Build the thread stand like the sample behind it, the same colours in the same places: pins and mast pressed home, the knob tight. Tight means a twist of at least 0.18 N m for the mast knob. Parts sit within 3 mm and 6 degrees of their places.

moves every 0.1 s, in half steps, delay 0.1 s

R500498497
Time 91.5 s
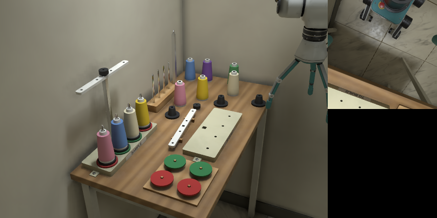C529 R593628478500600500445500416175t500404700i583548700m417548700e605542565

B501504500
B505513500
B510526500
B514538501
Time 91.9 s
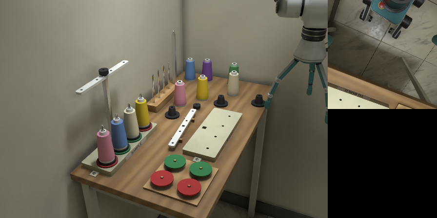C529 R591628477500600499445499416175t500404700i583548700m417548700e603542563

B518549501
B521556501
B522559501
B522559501
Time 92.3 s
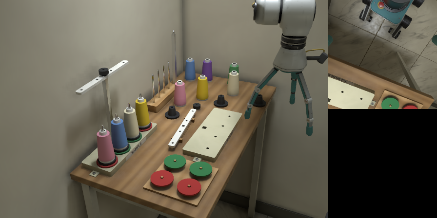C529 R572628462500600500446500416175t500404700i583548700m417548700e584542549

B522555501
B520549501
B516541501
B511532501
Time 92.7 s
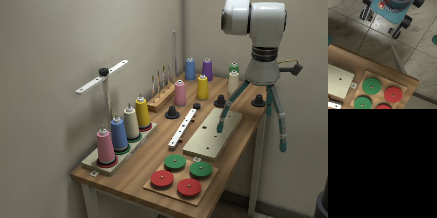C529 R551628447500600500446500416175t500404700i583548700m417548700e565542536

B507519501
hold
hold
hold
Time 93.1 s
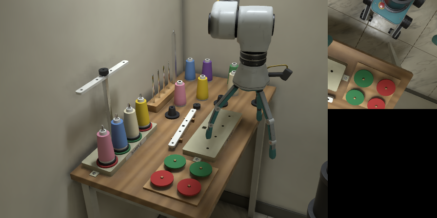C529 R546628443500600500446500416175t500404700i583548700m417548700e558542532

hold
hold
hold
hold
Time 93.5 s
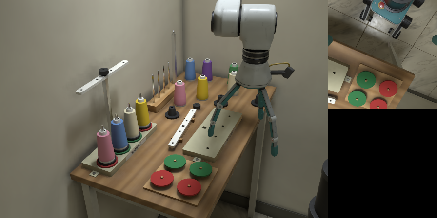C529 R547628444500600500446500416175t500404700i583548700m417548700e558542531

hold
hold
hold
hold
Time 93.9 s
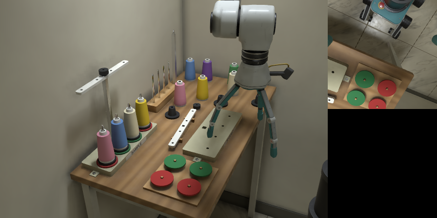C529 R546628443500600500446500416175t500404700i583548700m417548700e557542530

R503498497
R505498494499504499500
R512500492497508494500e506502505
R521500489494514489500e509502508
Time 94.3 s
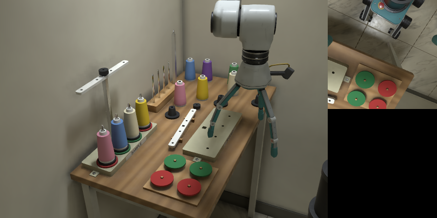C529 R547628443501600499445500417175t500404700i583548700m417548700e558542531

R529500486491520483500e512500511
R538496483489528479500e515500514
R544494478486536474500e519500518
R551490471485544469500e521502519
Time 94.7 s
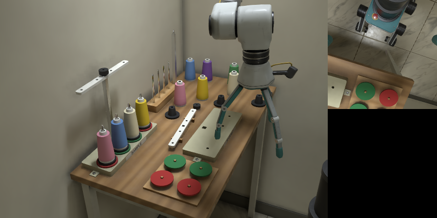C529 R552628441509599494436501423175t500404700i583548700m417548700e559542532

R554486465483552462500e525506523
R554478460483560457500e528502529
R552470453481570450500e532502530
R546462447482578445500e537504534
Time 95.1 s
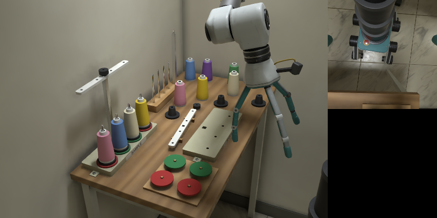C529 R562626435525595480418510444175t500404700i583548700m417548700e561542534

R536454443482584440500e541506535
R523446440482590434500e545508536
R505438439482596429500e548504536
R485434443483602424500e554504539
